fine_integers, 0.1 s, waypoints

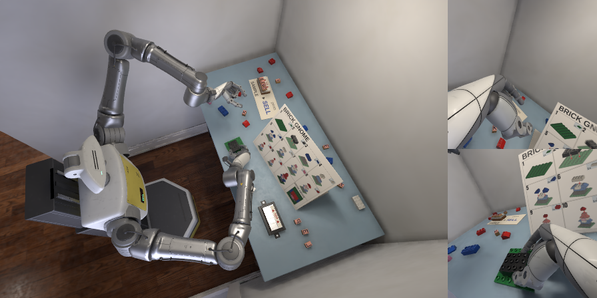R 634 77 800, -11 79 -60, 99 12 -2, 26, tips 14 20 134, 15 77 135, 7 48 68, -11 47 60. L 702 184 1067, 65 -48 -58, -60 -80 -1, 27, tips 14 -21 134, 16 -80 135, 7 -47 80, -11 -43 71. Base. Camera 463 -411 1959, 9 40 -91, 95 -32 -5
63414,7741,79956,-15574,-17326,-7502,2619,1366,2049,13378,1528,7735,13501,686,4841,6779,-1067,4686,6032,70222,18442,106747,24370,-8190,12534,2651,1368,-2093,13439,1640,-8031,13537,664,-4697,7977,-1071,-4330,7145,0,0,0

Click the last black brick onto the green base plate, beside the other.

63414,7741,78556,-15742,-17225,-7482,1203,1900,5703,12232,2187,4112,12214,685,4759,6877,-1065,4614,6066,70310,18419,106628,24468,-8004,12605,2683,1383,-2086,13426,1629,-7998,13535,705,-4660,8015,-1073,-4329,7154,-21,15,1
